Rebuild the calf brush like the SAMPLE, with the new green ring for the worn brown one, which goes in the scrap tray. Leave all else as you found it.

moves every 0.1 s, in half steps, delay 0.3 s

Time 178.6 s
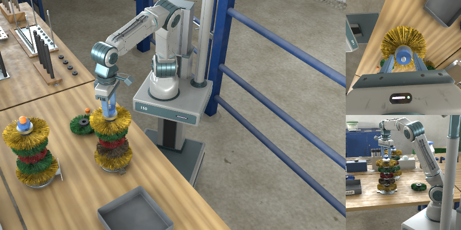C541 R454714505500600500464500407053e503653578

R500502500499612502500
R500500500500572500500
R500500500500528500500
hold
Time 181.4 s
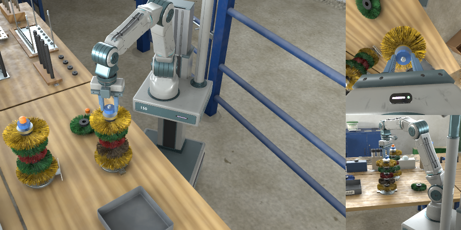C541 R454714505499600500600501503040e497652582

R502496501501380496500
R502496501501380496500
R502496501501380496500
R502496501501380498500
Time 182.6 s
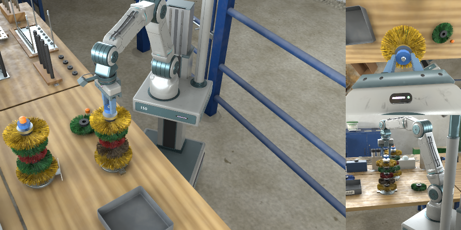C541 R454713505500600500440500580040e490651585

R498454499
R497426501
R496414507500502500500
R493436527500506500500
R489474553500508500500
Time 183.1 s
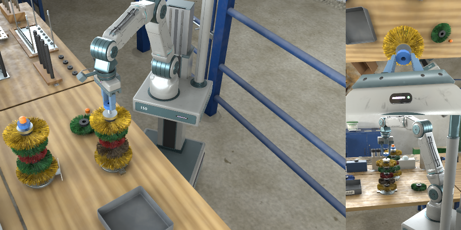C541 R454707505500600500440500580040e490651585

R485514577500512500500
R483538589500516500500
R481552593502518501500
R481558593502518501500
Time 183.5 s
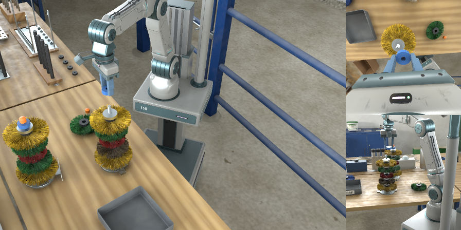C541 R452696512500600500444500583040e490650589

R483566587500518500500
R485574577500518500500
R487586563500518500500
R489594551502518501500
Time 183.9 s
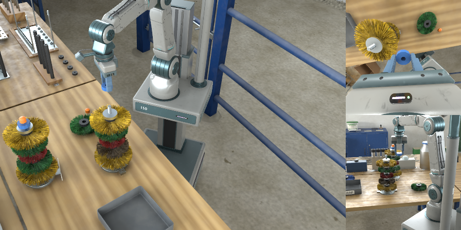C541 R449708531500600500455500589040e495645604

R494602538502518501500
R496606526500518500500
R497608516500516500500
R498608512500516500500
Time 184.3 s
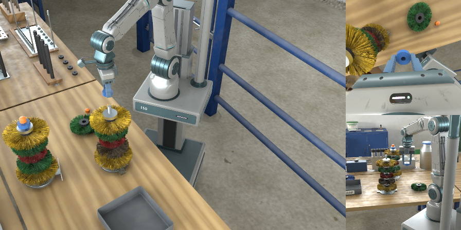C541 R446727544500600500467500594040e497644611

R499608508500516500500
R499608508500516500500
R499608508500516500500e472518438
R499606508499514502500
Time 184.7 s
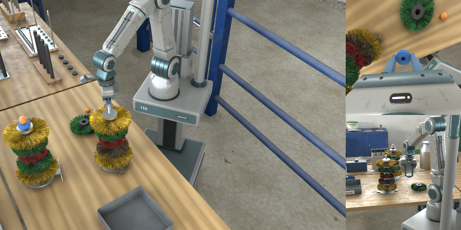C541 R445750547500600500479500598040e494645606

R501592504499508502500
R499574504500504500500
R499552502
R502534501
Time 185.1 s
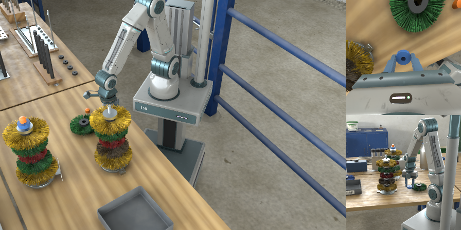C541 R445773549500600500489500599040e487649593

R500516500
hold
hold
R500500500
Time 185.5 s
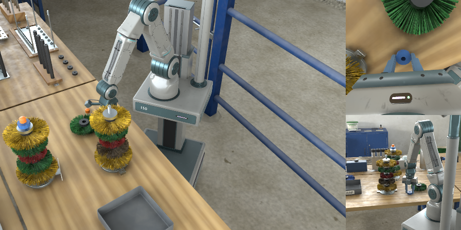C541 R445783549500600500490500600040e482653585

hold
hold
hold
R500500500500500500531
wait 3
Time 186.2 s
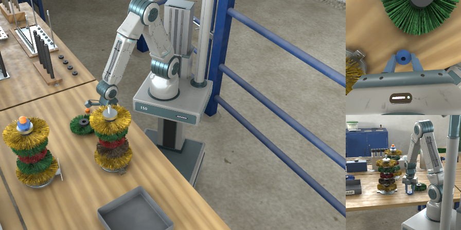C541 R445783549500600500490500600040e482653585

R500488500
R498462499
R494434498
R487410494
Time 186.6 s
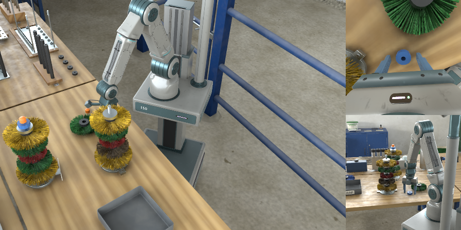C541 R445783549500600500490500600071e482653585

R480400489500498500500
R473396485
R468398483500496500500
R466398482500496500500
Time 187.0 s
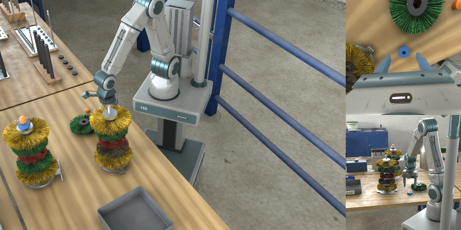C541 R443768548500600500490500600071e486649592

R468398483500496500500
R471398480500496500500
R477400473
R489402463501496498500
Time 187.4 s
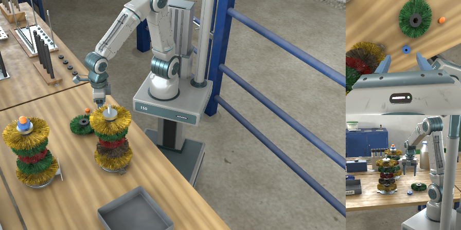C541 R437746545500600500488500599071e490646601

R504406451501496498500
R518416439500496500500
R532426430500496500500
R544438424500496500500
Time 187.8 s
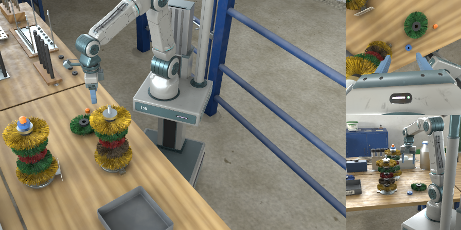C541 R433724539500600500485500599071e491646602

R552446420500496500500
R555450419500496500500
R554456421
R550466426500498500500
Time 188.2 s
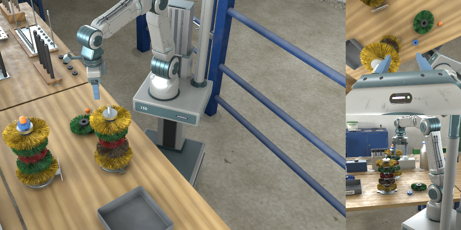C541 R441709524500600500482500598071e491647597

R543490441500496500500
R527532463
R512566483
R504574495
